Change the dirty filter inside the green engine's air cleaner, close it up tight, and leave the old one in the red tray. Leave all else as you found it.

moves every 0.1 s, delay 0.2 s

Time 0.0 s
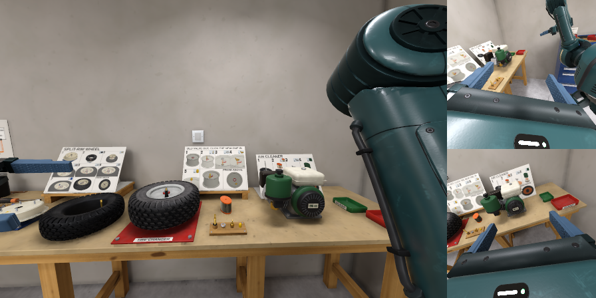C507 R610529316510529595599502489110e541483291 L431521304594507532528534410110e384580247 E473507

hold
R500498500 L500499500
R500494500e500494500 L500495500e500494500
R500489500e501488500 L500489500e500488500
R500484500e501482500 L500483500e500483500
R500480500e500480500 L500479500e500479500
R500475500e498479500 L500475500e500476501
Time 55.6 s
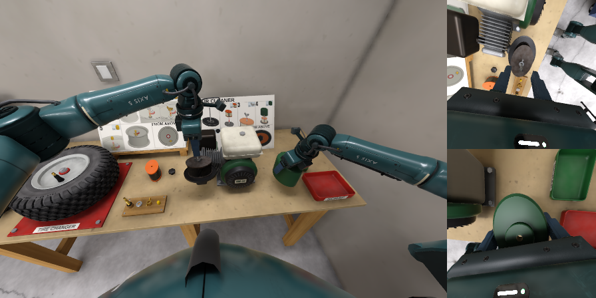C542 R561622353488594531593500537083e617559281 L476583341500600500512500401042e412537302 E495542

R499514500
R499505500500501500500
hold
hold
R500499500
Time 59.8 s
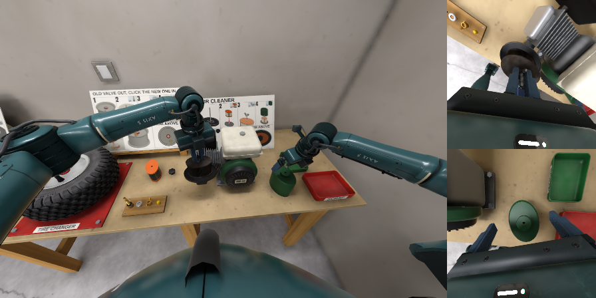C542 R560606353488594532590497543110e618555281 L475595341500600500571500571013e412547302 E495542

R491454498502483494500 L500501500500443499500
R491454497502483494500 L500501500500443499500
R491455497502483493500e495482511 L500501500500445499500
R491454498502483493500e494482512 L500501500500461500500
R491456498501484494500 L500501500500483500500
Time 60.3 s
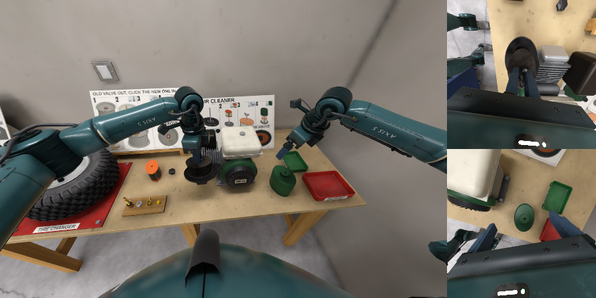C542 R555581352490594533571484568110e617548285 L475595341500600500479500598013e413549301 E495542

R493463498501486495500
R494471498501489496500
R496483499501493497500
hold
R500500500500500500500
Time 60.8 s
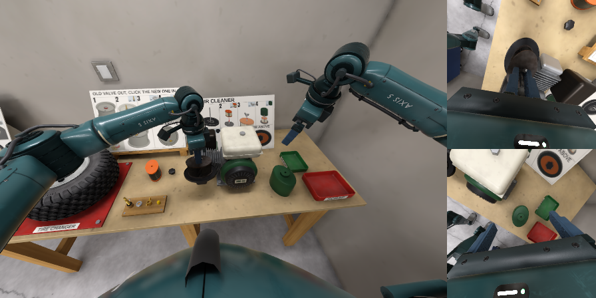C542 R552566350491594533555477580110e613542290 L475595341500600500472500596013e413549301 E495542

hold
L500501500500501500529
L500500500
L500499500500502500500
L500499500500520500500
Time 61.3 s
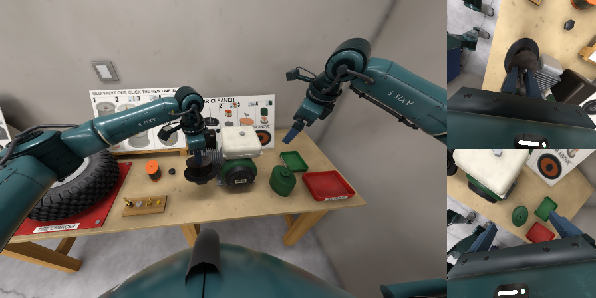C542 R552566350491594533555477580110e613541290 L475595341500600500472500596027e413549301 E495542

L500500500500544500500
L500500501500558500500
L500500500500561501500
L500500500500561501500
L500500500500562501500
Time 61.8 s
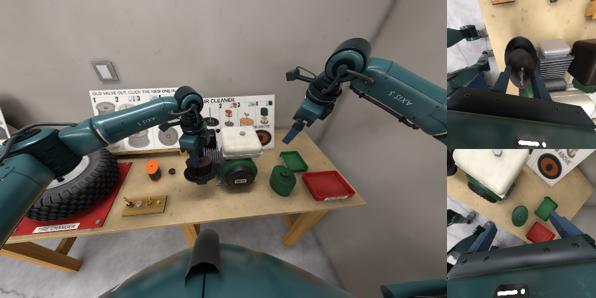C542 R552566350491594533555477580110e613541290 L475595341500600500545500589042e412548301 E495542

L500500501500562501500
L500500500500562501500
L500500500499562500500
L500500500499561500500
L500500500500562501500
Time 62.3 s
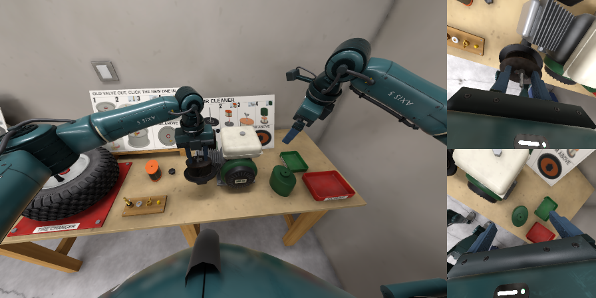C542 R552566350491594533555477580110e613541290 L475595341500600500599500488042e412546302 E495542

L500500500500563501500
L500500500500562500500
L500500500500562500500
L500500500500562501500
L500500500500562501500
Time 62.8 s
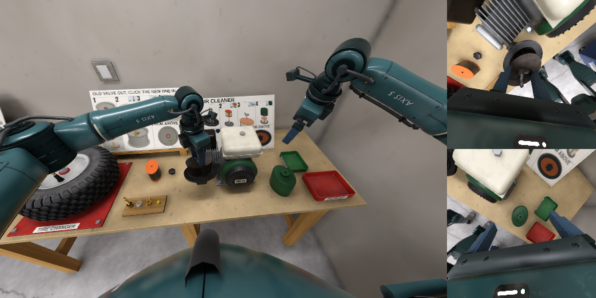C542 R552566350491594533555477580110e613541290 L475595341500600500541500409042e412544302 E495542

L501500500500561501500
L500500500500561501500
L500499500499562501500
L500499500499562500500
L500500500500561500500
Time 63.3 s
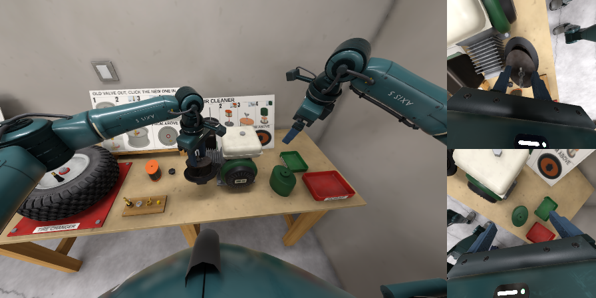C542 R552566350491594533555477580110e613541290 L475595341500600500435500424042e412543302 E495542

L500501500500561501500
L500500500500562501500
L500500500500561501500
L500500500500561501500
L500500500500560501500
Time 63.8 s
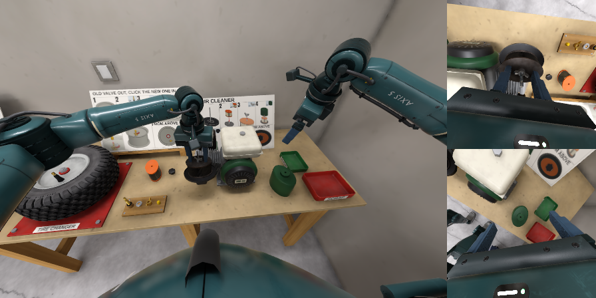C542 R552566350491594533555477580110e613541290 L475595341500600500406500535042e412542302 E495542

L500500500499542501500
L500500500500518500500
hold
L500500500500500500500
hold
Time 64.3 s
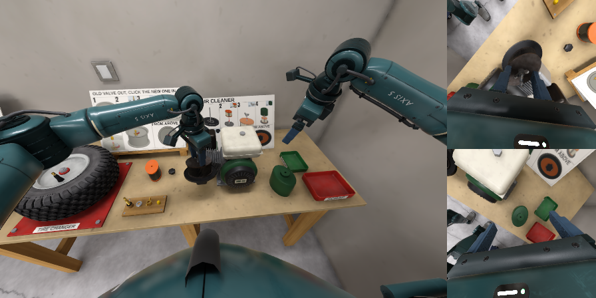C542 R552566350491594533555477580110e613541290 L475595341500600500434500575042e412542302 E495542

L500500500500500500460
L500500500500500500460
L500500500500500500462
hold
hold
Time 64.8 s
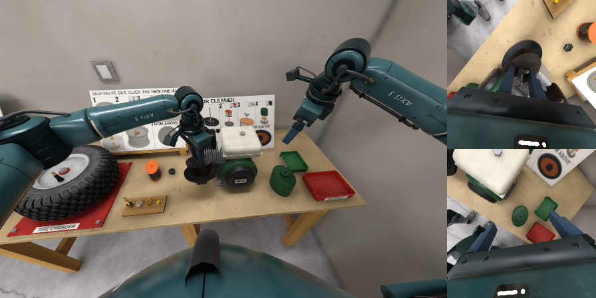C542 R552566350491594533555477580110e613541290 L476595341500600500434500575016e412542302 E495542

hold
L500500500500498500500
L500500500500479500500
L500500500500456500500
L500500500500443499500
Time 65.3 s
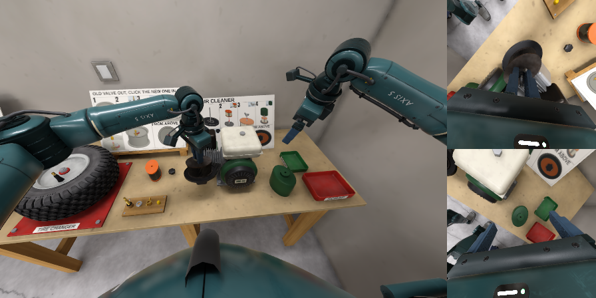C542 R552566350491594533555477580110e613541290 L476595341500600500426500567013e412542302 E495542

L500500500500440499500
L500500500500438499500
L500500500500438499500
L500500500501438499500
L500500500501438499500
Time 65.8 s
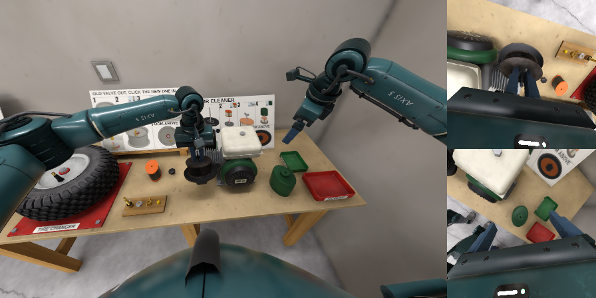C542 R552566350491594533555477580110e613541290 L475595341500600500406500466013e412543302 E495542

L500500500501438499500
L500500500500438499500
L500500500500439499500
L500500500501438499500
L500500500501438499500
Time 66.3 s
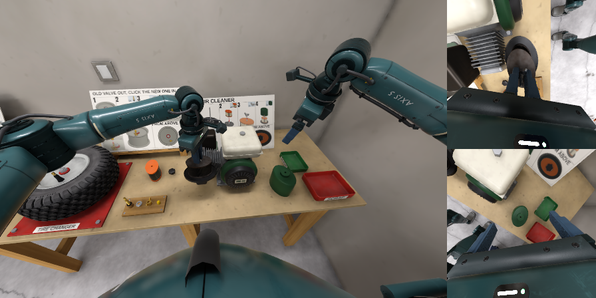C542 R552566350491594533555477580110e613541290 L475595341500600500501500400013e412544302 E495542

L500500500501438499500
L500500501500439499500
L500500501500438499500
L500500501501437499500e500500500
L500500501501438500500
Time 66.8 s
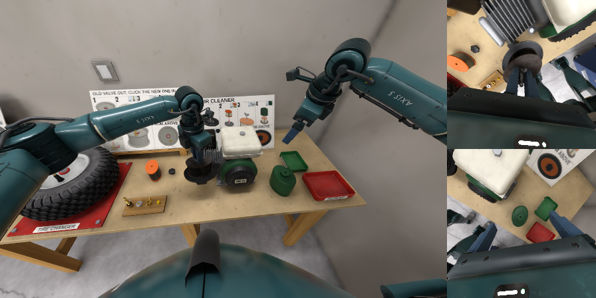C542 R552566350491594533555477580110e613542290 L475595341500600499585500448013e412545302 E495542

L500501501501438499500
L500501501501438499500
L500501501500438499500
L500501501500437499500
L500501501500438499500
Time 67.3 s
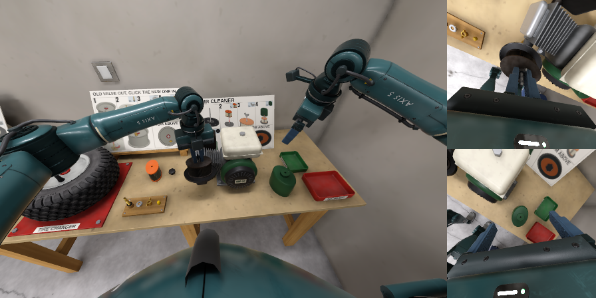C542 R552567350491594533555477580110e613542290 L475595341500600500577500563013e412547302 E495542

L500501501500438500500
L500501500500438500500
L500501500501440499500
L499501500501459499500
L499501500500482500500
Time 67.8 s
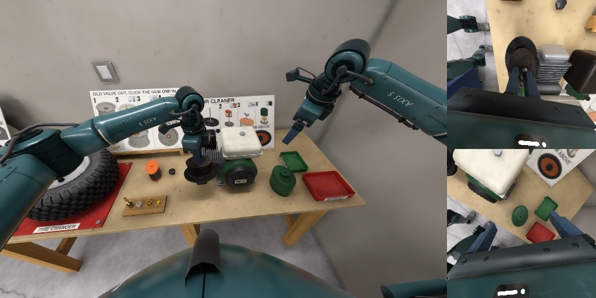C542 R552567350491594533555477580110e613542290 L476595341500600500479500598013e413549301 E495542

hold
hold
L500500500500501500529
L500500500500505500500
L500500500500525500500
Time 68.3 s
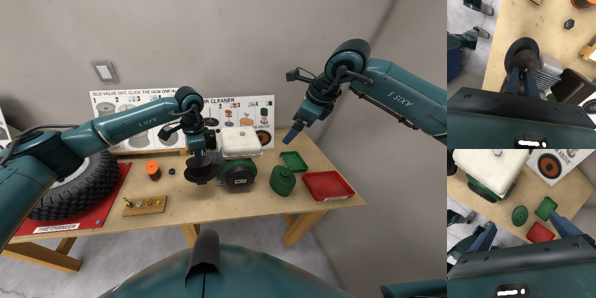C542 R552567350491594533555477580110e613542290 L475595341500600500472500596018e413549301 E495542

L500499500500547500500
L500499500500559501500
L500500500500562501500
L500500500500561501500
L500500500500562501500
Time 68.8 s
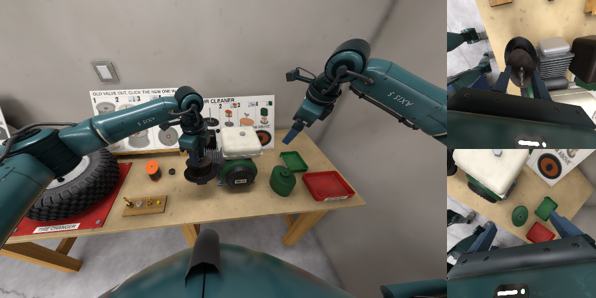C542 R552567350491594533555477580110e613542290 L475595341500600500549500587042e412548301 E495542

L500500500500562501500
L500500500499562500500
L500500500499561500500
L500500500500561501500
L500500500501562501500
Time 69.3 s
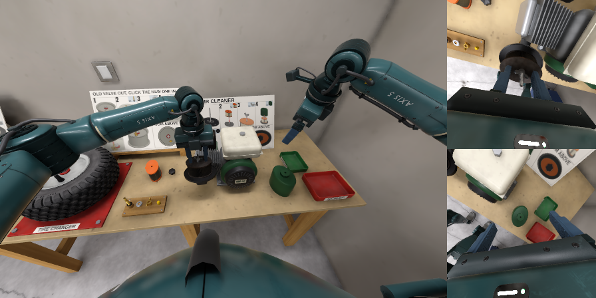C542 R552567350491594533555477580110e613542290 L475595341500600499600500494042e412546302 E495542

L500500500500562500500
L500500500499562500500
L500500501500562501500
L500500500500562501500
L500500500500561501500
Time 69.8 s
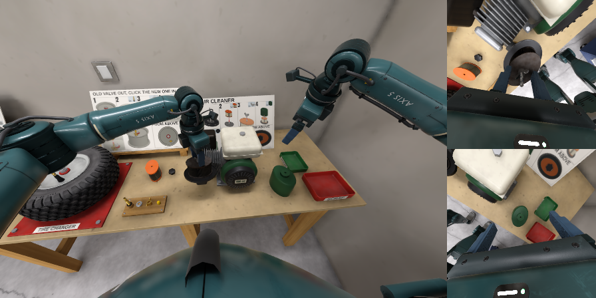C542 R552567350491594533555477580110e613542290 L475595341500600500536500407042e412544302 E495542

L500500500500561500500
L500500500500562500500
L500500500500562501500
L500500500500561501500
L501500500499562501500
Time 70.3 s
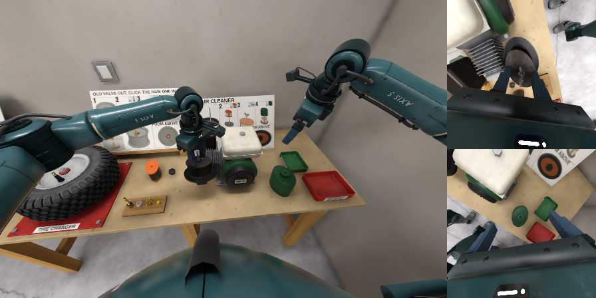C542 R552567350491594533555477580110e614542290 L475595341500600500425500434042e412543302 E495542

L500500500499562501500
L500500500500561501500
L500500500500562501500
L500500500500562501500
L500500500500558501500
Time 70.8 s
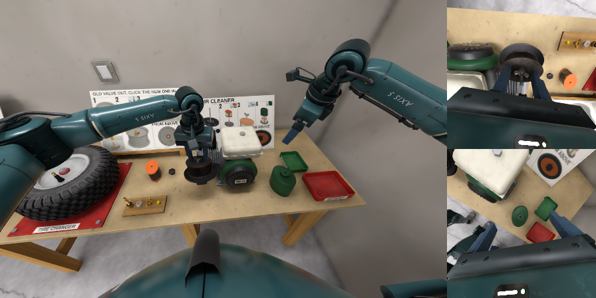C542 R552567350491594533555477580110e614542290 L475595341500600500408500540042e412542302 E495542

L500500500500537500500
L500500500500515500500
hold
hold
L500500500500499500460
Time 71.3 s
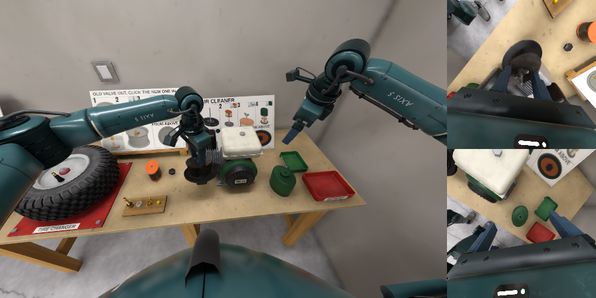C542 R552567350491594533555477580110e613542290 L475595341500600500435500576042e412542302 E495542

L500499500500499500460
L500500500500500500460
L500500500
hold
hold
L500500500500500500461
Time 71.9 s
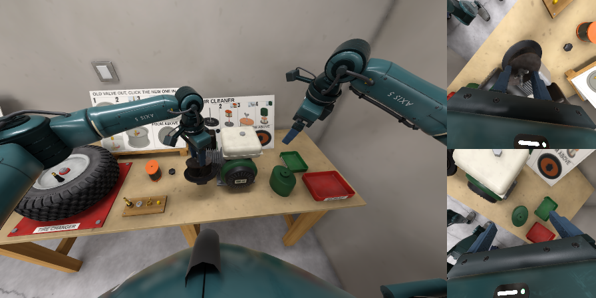C542 R552567350491594533555477580110e613542290 L475595341500600500435500576039e412542302 E495542

hold
hold
hold
L500500500500495500500
L500500500500475500500
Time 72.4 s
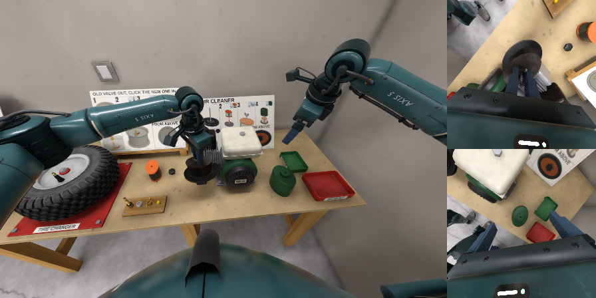C542 R552567350491594533555477580110e613542290 L476595341500600500434500575013e412542302 E495542

L500500500500452499500
L500500500500441499500
L500500500500439499500
L500500500500439499500
L500500500500437499500
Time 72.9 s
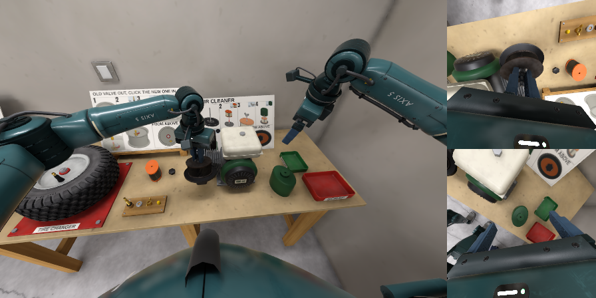C542 R552567350491594533555477580110e613542290 L475595341500600500400500507013e412542302 E495542

L500500500501438499500
L500500500501438499500
L500500500501438499500
L500500500500439499500
L500500500500438499500
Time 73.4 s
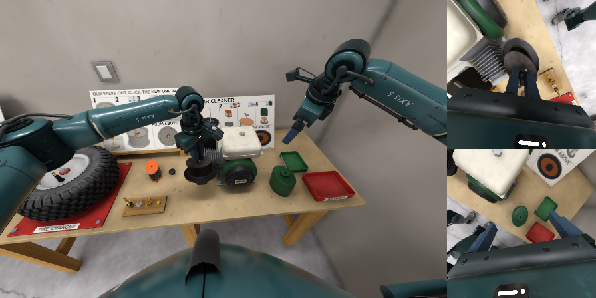C542 R552567350491594533555477580110e613542290 L475595341500600500451500413013e412543302 E495542

L500500500501439499500
L500500500501439499500
L500500500501438499500
L500500501501437499500
L500500501500438499500
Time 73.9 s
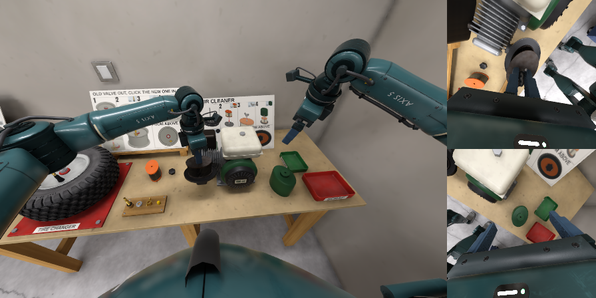C542 R552567350491594533555477580110e613542290 L475595341500600500558500418013e412545302 E495542

L500500501500438499500e500500500
L500500501501438499500
L500501501501438500500
L500501501500439500500
L500501501500438499500
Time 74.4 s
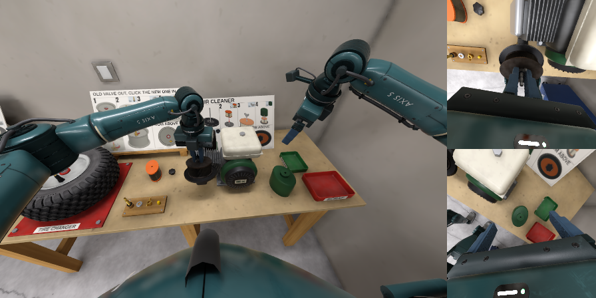C542 R552567350491594533555477580110e614542290 L475595341500600500599500517013e412546302 E495542

L500501501501438499500
L500501501501438499500
L500501500500438499500
L500501500500437499500
L500501500500441499500
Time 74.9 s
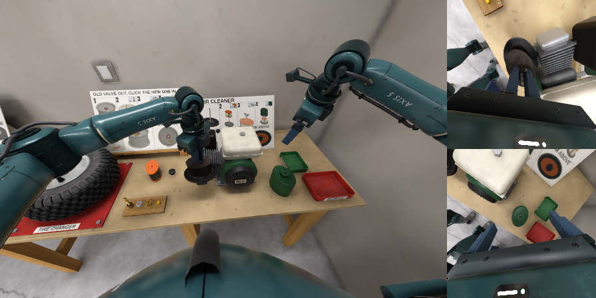C542 R552567350491594533555477580110e613542290 L476595341500600500528500596013e413548302 E495542

L500501500500463500500
hold
L500501500500498500500
hold
L500501500500500500529
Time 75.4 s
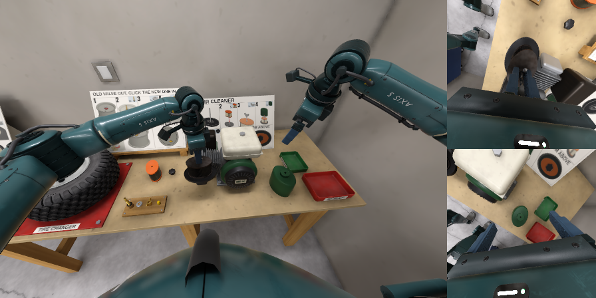C542 R552567350491594533555477580110e614542290 L476595341500600500472500596013e413549301 E495542

hold
L500500500500505500500
L500499500500525500500
L500499500500547500500
L499499500500559501500
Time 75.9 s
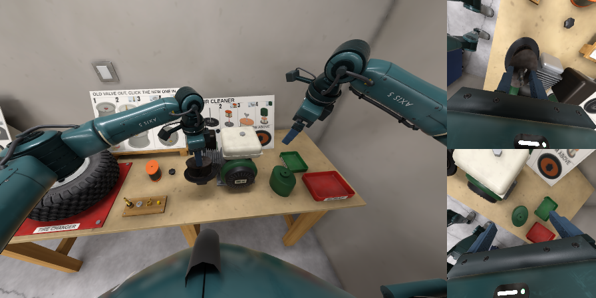C542 R552567350491594533555477580110e614542290 L476595341500600500496500600042e413549301 E495542

L499500500500562501500
L500500500500562501500
L500500500500561500500
L500500500500562500500
L500500500500562501500
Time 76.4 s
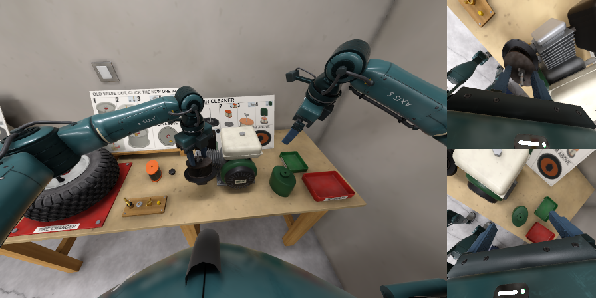C542 R552567350491594533555477580110e613542290 L475595341500600500588500548042e412547301 E495542

L500500500500561501500
L501500500500561501500
L500500500500562501500
L500500500500562501500
L500500501499562500500
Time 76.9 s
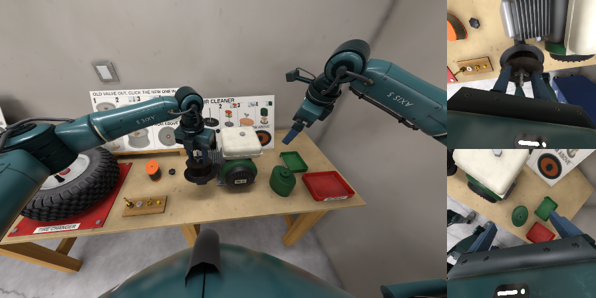C542 R552567350491594533555477580110e614542290 L475595341500600500581500441042e412545302 E495542

L500500501499562500500
L500500500500561501500
L500500499500562501500
L500500500500562501500
L500500500500561500500
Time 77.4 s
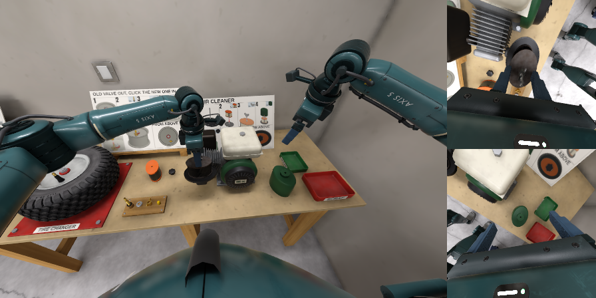C542 R552567350491594533555477580110e613542290 L475595341500600500482500402042e412544302 E495542

L500499500500562500500
L500499500500562501500
L500500500500562501500
L500501500499561501500
L500500500499562501500
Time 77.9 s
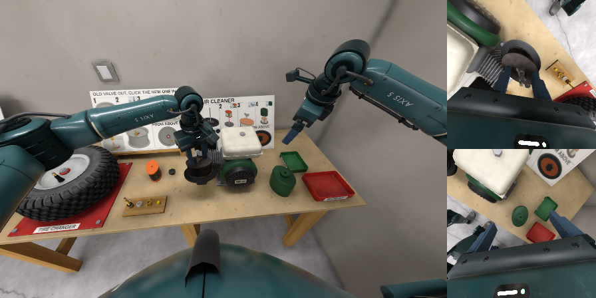C542 R552567350491594533555477580110e613542290 L475595341500600500407500463042e412542302 E495542

L500500500500562501500
L500500500500562501500
L500500500500557501500
L500500500500536500500
L500500500500514500500
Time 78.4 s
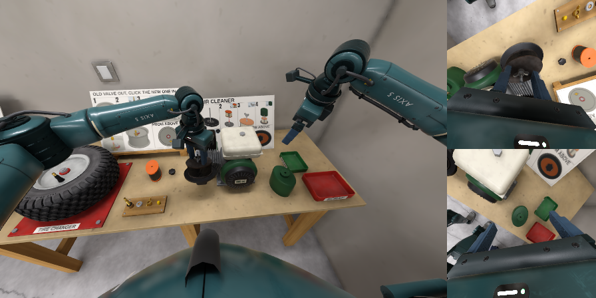C542 R552567350491594533555477580110e614542290 L475595341500600500426500567042e412542302 E495542

hold
hold
L500500500500500500460
L500500500500500500460
L500500500500500500461
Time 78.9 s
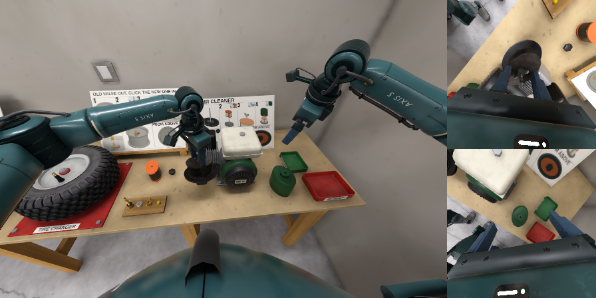C542 R552567350491594533555477580110e613542290 L475595341500600500435500576039e412542302 E495542

hold
hold
hold
L500500500500495500500
L500500500500475500500
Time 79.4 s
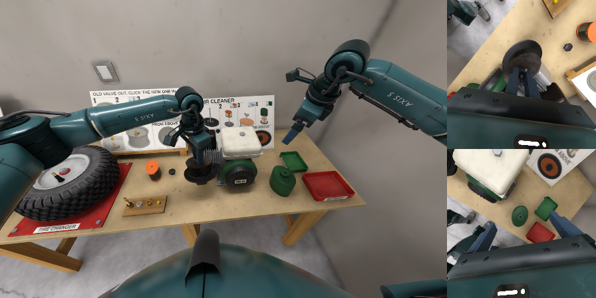C542 R552567350491594533555477580110e613542290 L475595341500600500435500576013e412542302 E495542

L500500500500452499500
L500500500500441499500
L500500500500438499500
L500500500500438499500
L500500500500438499500
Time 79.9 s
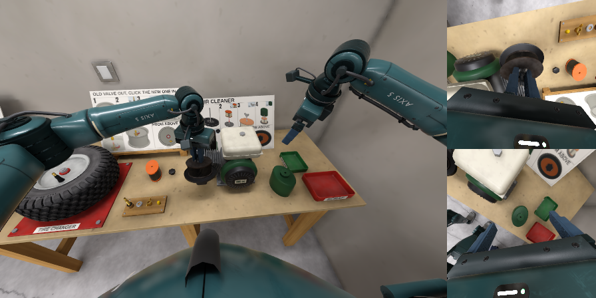C542 R552567350491594533555477580110e613542290 L475595341500600500400500494013e412542302 E495542

L500500500501439499500
L500500500501438499500
L500500500500438499500
L500500500500438499500
L500500500501438499500
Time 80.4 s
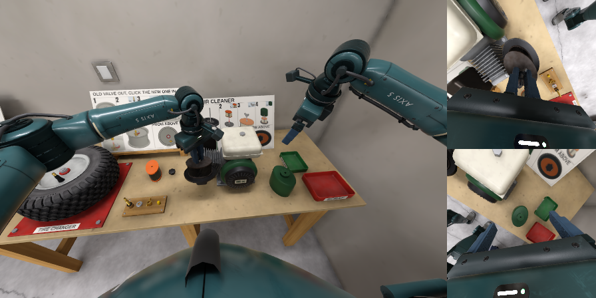C542 R552567350491594533555477580110e613542290 L475595341500600500451500413013e412543302 E495542

L500500500501439499500
L500500500500439499500
L500500500500438499500
L500500500500438499500
L500500500500438499500
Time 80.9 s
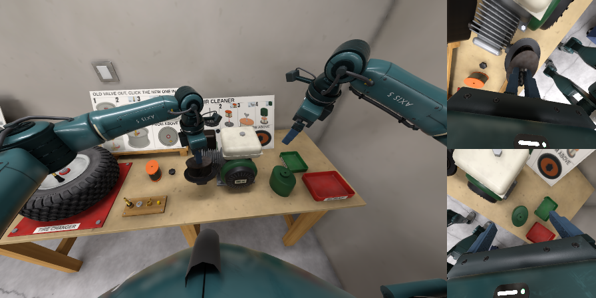C542 R552567350491594533555477580110e613542290 L475595341500600500558500419013e412545302 E495542

L500500500500439500500
L500501501500438500500
L500501501501438499500e501500501
L500501500501438499500
R500500501 L500501500500439499500
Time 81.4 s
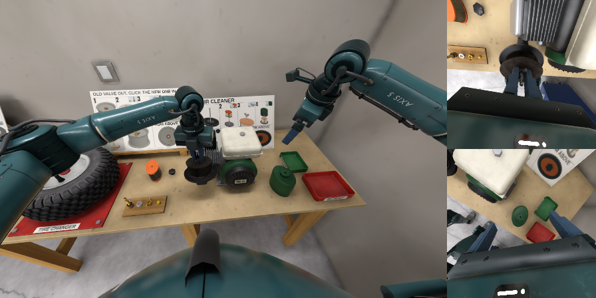C542 R552567350491594533555477580110e613542290 L475595341500600500598500517013e412546302 E495542

L500501500500438499500
L500501500500438500500
L500501500500438500500
L500501500500439499500
L500501500500442499500
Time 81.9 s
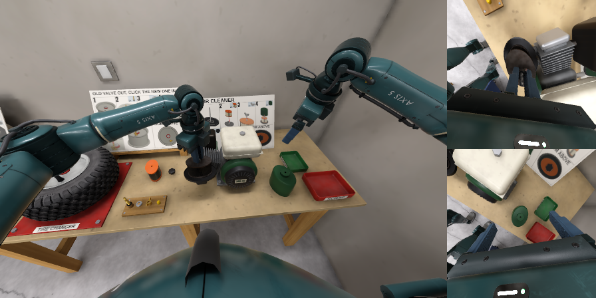C542 R552566350491594533555477580110e613541290 L475594341500600500516500599013e413547302 E495542

L500501500500463499500
L500501500500485500500
hold
hold
L500500500500501500529
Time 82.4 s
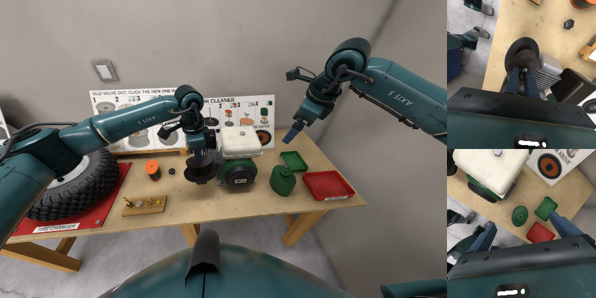C542 R552566350491594533555477580110e613541290 L476594341500600500472500596013e413548302 E495542

L500500500500505500500
L500500500500525500500
L500500500500547500500
L500500500500559501500
L500499501500562501500
